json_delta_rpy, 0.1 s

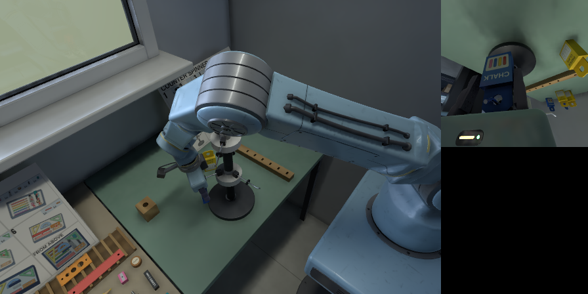R 553 185 120, -8 -17 -98, 89 -46 1, 60. Base. Camera 126 475 738, 54 -49 -69, -73 -68 -8

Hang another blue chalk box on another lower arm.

{"arm": {"position": {"x": 1.5, "y": -0.6, "z": 0.0}}}
